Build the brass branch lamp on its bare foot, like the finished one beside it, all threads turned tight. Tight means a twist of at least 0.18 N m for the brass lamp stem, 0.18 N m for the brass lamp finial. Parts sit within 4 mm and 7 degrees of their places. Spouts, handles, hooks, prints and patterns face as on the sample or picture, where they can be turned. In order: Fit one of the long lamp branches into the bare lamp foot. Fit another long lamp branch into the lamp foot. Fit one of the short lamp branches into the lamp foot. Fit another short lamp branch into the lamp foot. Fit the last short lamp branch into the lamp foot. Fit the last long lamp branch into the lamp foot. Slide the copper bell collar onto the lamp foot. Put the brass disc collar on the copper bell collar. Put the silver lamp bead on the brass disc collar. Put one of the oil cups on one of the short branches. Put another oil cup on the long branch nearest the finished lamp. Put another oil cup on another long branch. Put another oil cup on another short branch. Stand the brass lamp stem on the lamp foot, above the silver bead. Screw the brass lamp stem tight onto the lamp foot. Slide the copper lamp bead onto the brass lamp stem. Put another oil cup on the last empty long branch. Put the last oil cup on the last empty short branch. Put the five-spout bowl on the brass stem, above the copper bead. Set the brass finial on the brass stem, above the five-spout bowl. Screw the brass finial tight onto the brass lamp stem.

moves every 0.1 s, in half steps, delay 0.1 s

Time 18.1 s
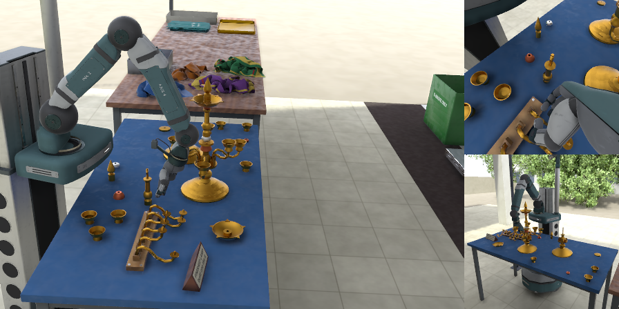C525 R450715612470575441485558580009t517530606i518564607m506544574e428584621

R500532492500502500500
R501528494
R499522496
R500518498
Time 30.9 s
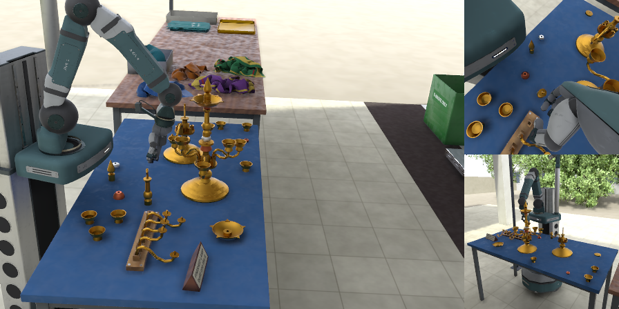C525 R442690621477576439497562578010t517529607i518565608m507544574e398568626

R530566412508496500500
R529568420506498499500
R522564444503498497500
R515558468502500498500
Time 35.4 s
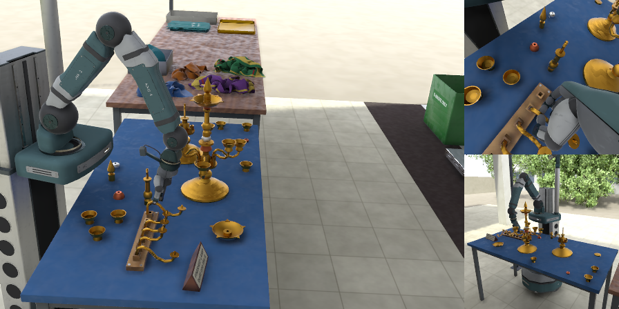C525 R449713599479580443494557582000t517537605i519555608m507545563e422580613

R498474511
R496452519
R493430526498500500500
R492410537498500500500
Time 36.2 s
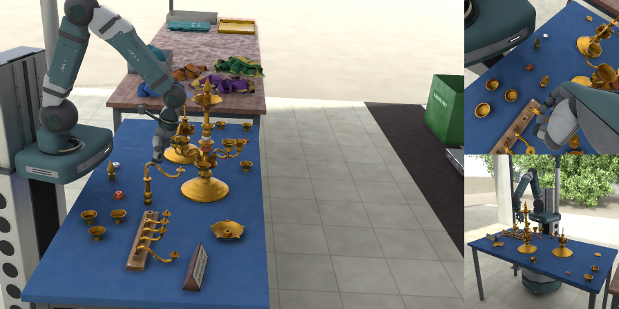C525 R447682612480578440493560580000t517537605i519555608m507545563e398568621

R493390559496500501500
R496394564496500499500t503512495i503485488
R497396570496500499500
R500400576496498499500
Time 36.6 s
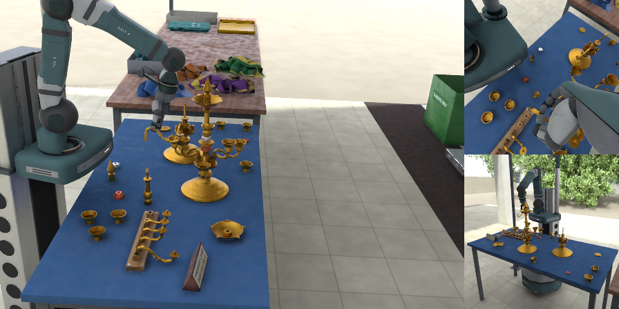C525 R445658627481576438494563578000t517537605i519555608m507545563e382565624

R502406582496498499500
R505418589495498497500
R509430598497498495500
R516446607497498495500
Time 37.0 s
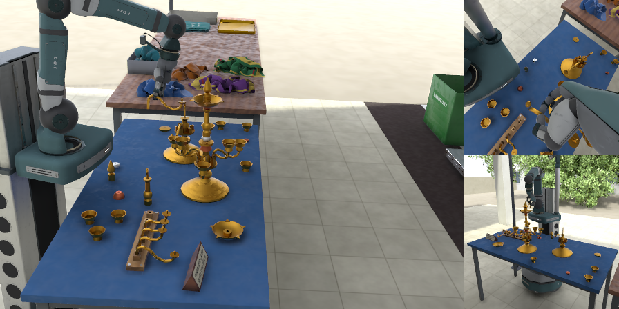C525 R446638646484574435493565575000t517537605i520555608m507545563e378564624

R519460615499496494500
R524482618501494494500
R528500619502494491500
R532518618504494491500
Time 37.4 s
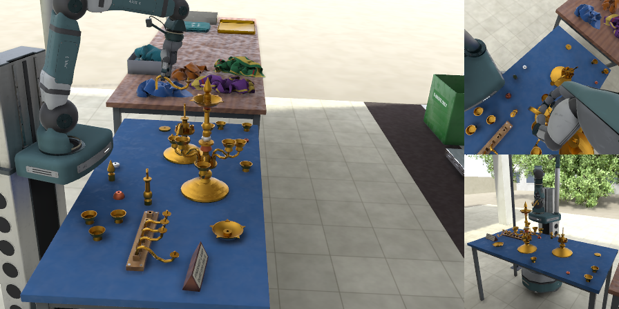C525 R450631672490574433494566574000t517537605i520555608m507545563e387566632

R534534615504494491500
R535548611507494492500
R534558609507492492500t503511495i503484487
R533566603508492492500
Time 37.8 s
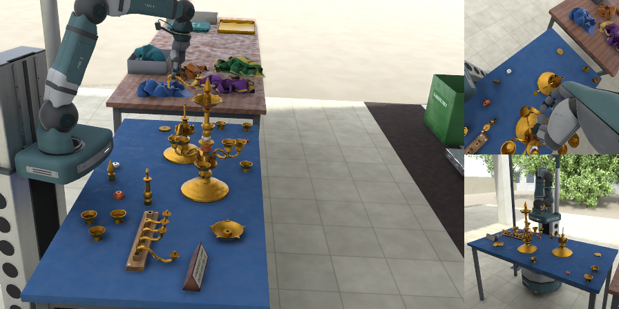C525 R457639697497576435494564576000t517537605i520555608m507545563e398571645

R534574599508492492500
R533580595508492492500
R532584591510492492500
R530588588510490492500
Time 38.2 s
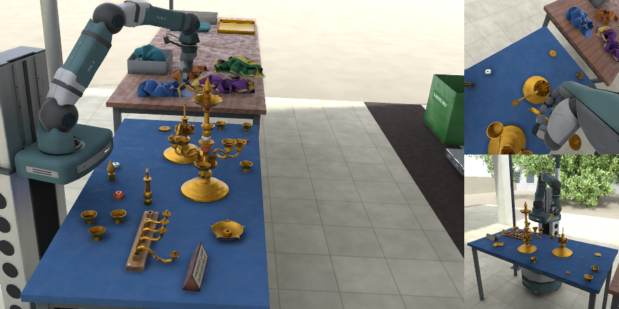C525 R464655718505579439492561579000t517537605i519555608m507545563e408581660

R529592584510490492500
R528594580508492492500
R526590570509494494500
R520582553507494494500
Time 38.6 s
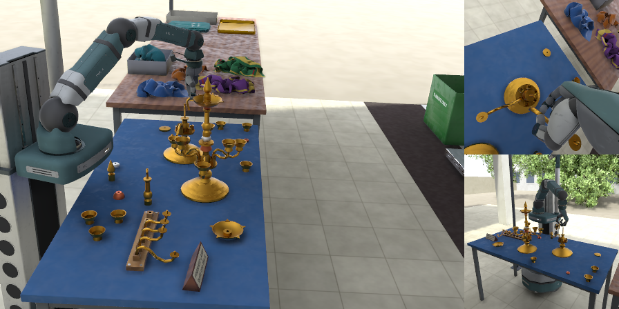C525 R471675736513582445490557582000t517537605i519555608m507545563e415595673

R512572536505496495500
R506554517503498497500t503511496
R503536503
R502516500
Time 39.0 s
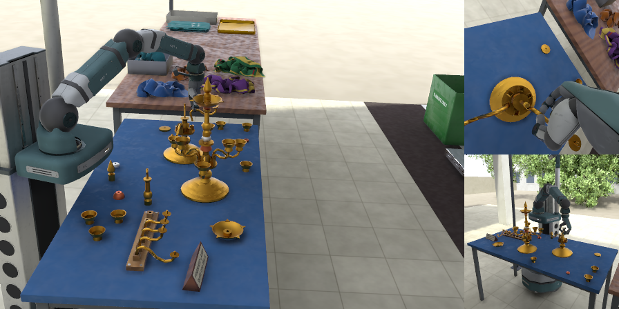C525 R473688743516583447489555583000t517537605i519554608m507545563e418605680

R500504500
R500500500
hold
hold
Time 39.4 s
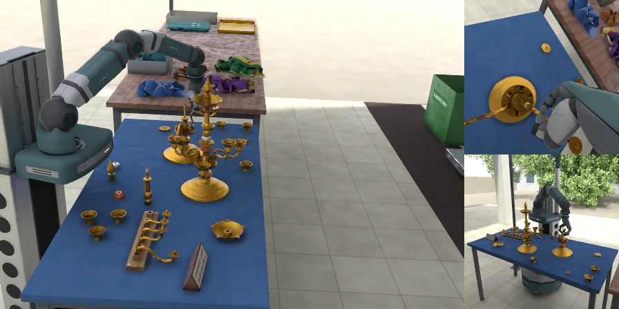C525 R473690743516583447489555583000t518537605i519554608m507545563e419605680

hold
R498504498500496498500
R496510499500492498500
R496512499500494498500
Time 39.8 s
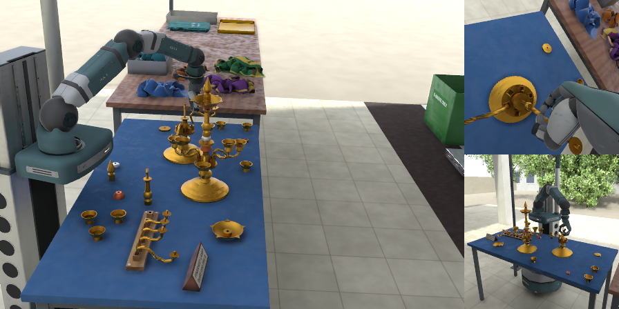C525 R473690743517583448488554583000t518537605i519554608m507545563e419605680

R496512499500496500500
R498510500
R500506500
R500504500
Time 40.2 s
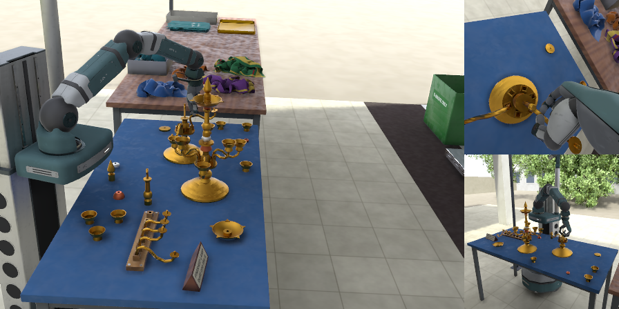C525 R472693743519583448486555582000t518537605i519554608m507545563e419606680

Rt502511496i504484486
hold
hold
R504500499
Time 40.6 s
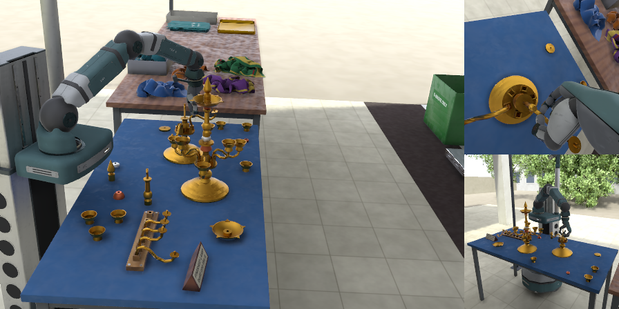C525 R472693743519583448486555582000t518537605i519554608m507545563e419606680

R508504500
R511506502
R511508502
R511508502
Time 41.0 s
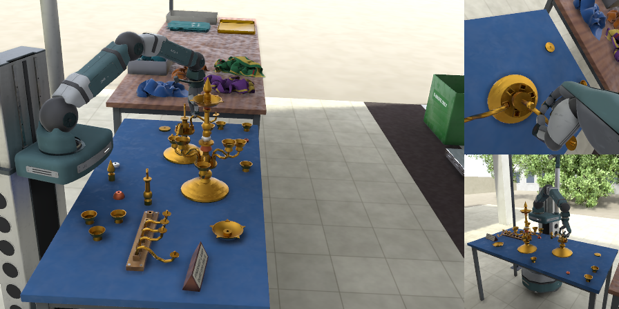C525 R474694743519583448486555582000t516537605i519554608m507545563e419607681

R511510502
R508512500
R506512499
R502510500
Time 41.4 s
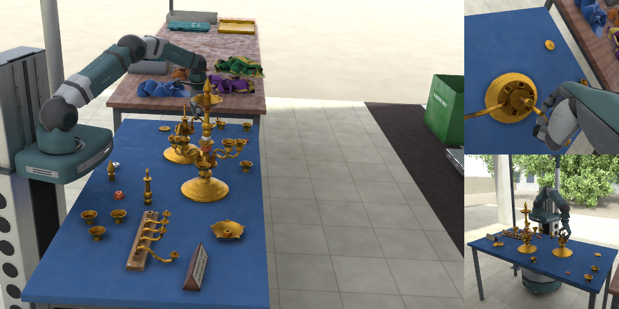C525 R475697744519583448486555582000t516535607i519552605m507545563e421610682

R500508500t502515490i501492497
hold
Rt502515491i502491496
Rt502513493i502489493
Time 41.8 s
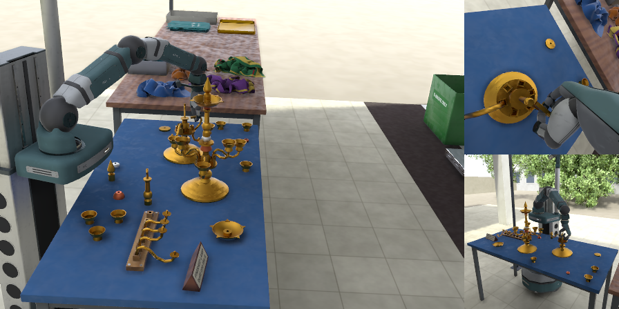C525 R476698744519583448486555582000t518541604i520549605m507545563e421611682

Ri502488493
Rt502514492
hold
hold
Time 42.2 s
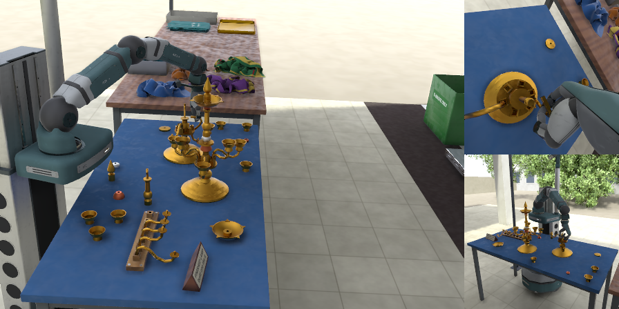C525 R476698743519583448486555582000t517541605i520549606m507545563e421611682

Ri503487491
Rt503514491
Rt502509494i502493495m500501498
Rt502505497i502496497m500501497
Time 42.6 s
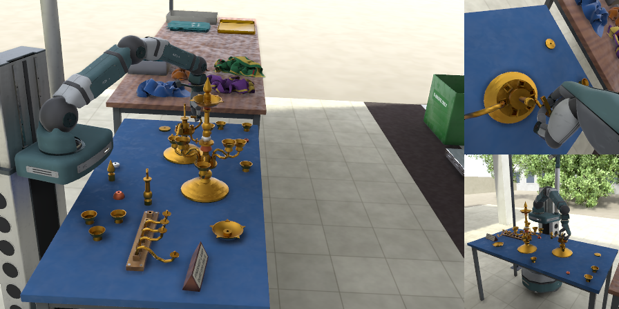C525 R476698743519583448486555582000t517541605i520549607m507545563e421611682

Rt501500499i501500499
Rt501498500i500501500m500499501
Rm500499504
Rm500498505
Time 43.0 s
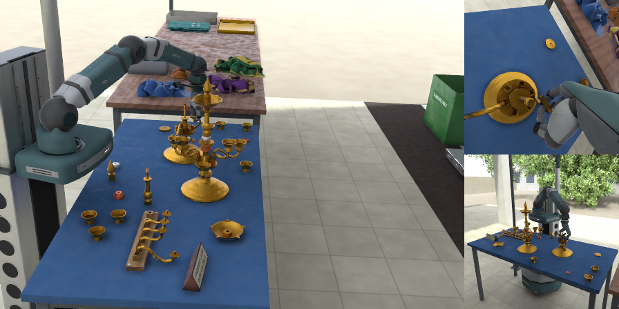C525 R476698743519583448486555582000t517539606i521551607m507545561e421611682

Rm500499505
Rt501507496i501494496m500499504
Rt502513492i503489492m500500501
Rt502514491i502488491m500501499
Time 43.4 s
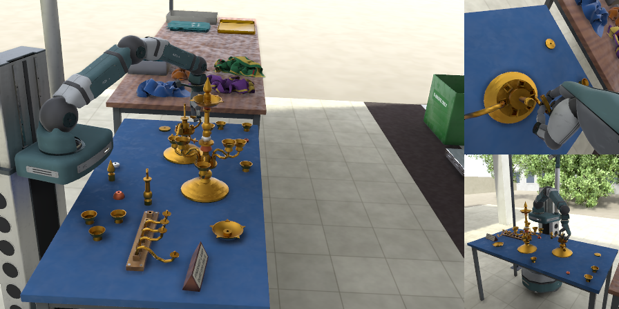C525 R476698743519583448486555582000t517540605i522550606m507544567e421611682

Rt502509494i501492494m500500497
Rt502504497i502496497m500500497
Rt501499500i501500500m500500497
Rt501499500i501501500m500501498
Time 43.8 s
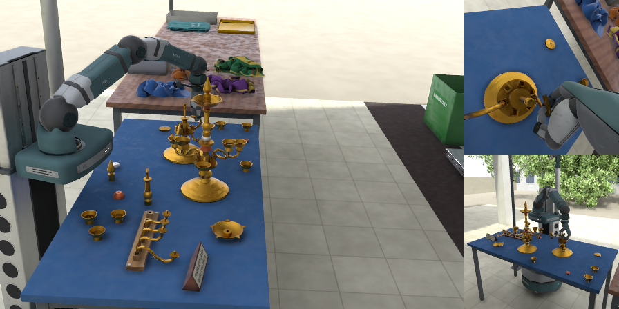C525 R476698743519583448486555582000t517540605i521550606m507544564e421611682

Rt500499500i499501501m500500501
Rm500500503
Rt501503498i501497498m500499505
Rt502509495i502491494m500500503
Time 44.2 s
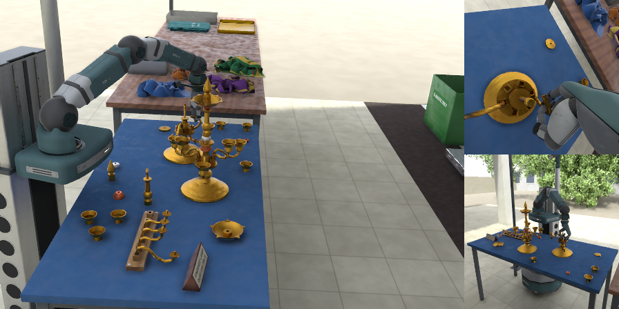C525 R476698743519583448486555582000t517539605i520552607m507544565e421611682

Rt502514492i502487491m499500500
Rt502510494i502490493m500500497
Rt501506497i501494496m500500497
Rt501501500i502498499m500500497
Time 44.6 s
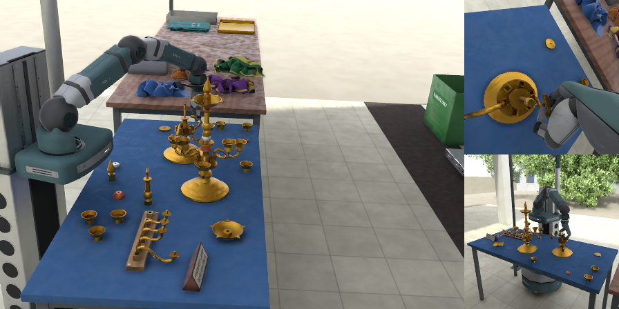C525 R476698743519583448486555582000t517540604i520550606m506544565e421611682

Rt500498501i500501501m500501497
Rm500501500
Ri499501500m500500503
Rt501502499i501497498m500499505
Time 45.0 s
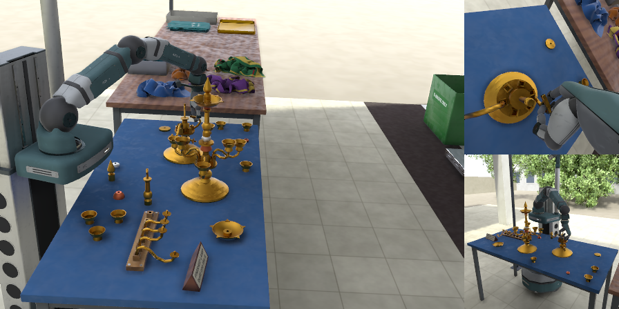C525 R476698743519583448486555582000t517539605i520552607m507545563e421611682

Rt502509495i502491494
Rt502514491i502487490m500500501
Rt502511493i503490492m500500497
Rt501507496i502493495
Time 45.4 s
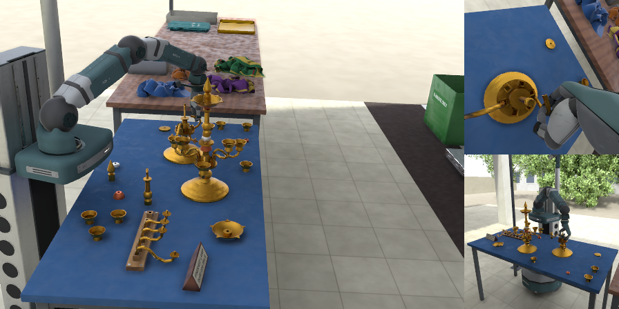C525 R476698743519583448486555582000t517540604i520550606m507544566e421611682

Rt501502499i502498498m500500497
Rt500498501i501501501m500500497
Rm500501500
Rt500498501i500501500m500500502
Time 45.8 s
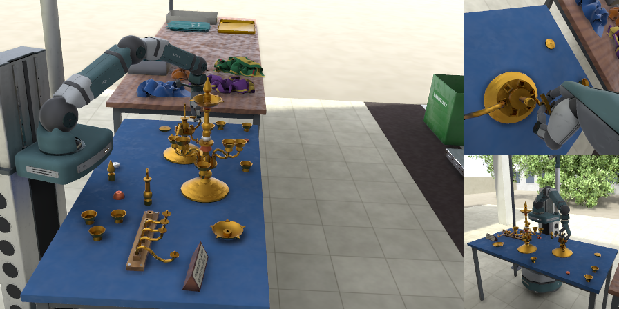C525 R476698743519583448486555582000t517539604i521551607m507544562e421611682

Rt500501499i500498498m500500504
R504498501502500500500t502508496i501492495m500499504
R511496506503502497500t502514492i502487491m500500501
R518494508505502497500t502512493i503489492m500501498
